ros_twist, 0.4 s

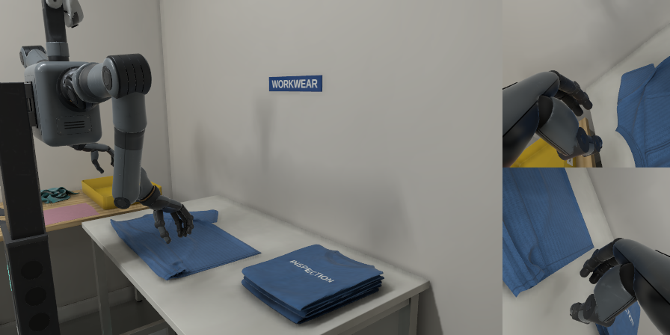R 257 -333 953, 11 -33 -94, 93 36 -2, 42, tips 17 17 124, 26 76 125, 6 76 125, -15 76 121. L 256 326 1061, 29 2 -96, -96 -1 -29, 42, tips 17 -18 123, 26 -76 124, 6 -76 124, -15 -76 121. Base. Camera -221 -1450 1405, 55 81 -20, 82 -57 -3

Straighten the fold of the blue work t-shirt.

right_twist: {linear: {x: -0.007, y: 0.061, z: -0.019}, angular: {x: 0.52, y: 0.07, z: -0.55}}
right_gripper: {position: 0.042}
right_thumb: {thumb_x: 0.000, thumb_y: 0.000, thumb_z: 0.000}
right_index: {index_x: 0.000, index_y: 0.000, index_z: 0.000}
right_middle: {middle_x: 0.000, middle_y: 0.000, middle_z: 0.000}
right_ring: {ring_x: 0.000, ring_y: 0.000, ring_z: 0.000}
left_twist: {linear: {x: 0.000, y: 0.000, z: 0.000}, angular: {x: 0.00, y: 0.00, z: 0.00}}
left_gripper: {position: 0.042}
left_thumb: {thumb_x: 0.000, thumb_y: 0.000, thumb_z: 0.000}
left_index: {index_x: 0.000, index_y: 0.000, index_z: 0.000}
left_middle: {middle_x: 0.000, middle_y: 0.000, middle_z: 0.000}
left_ring: {ring_x: 0.000, ring_y: 0.000, ring_z: 0.000}
cmd_vel: {linear: {x: 0.000, y: 0.000}, angular: {z: 0.000}}
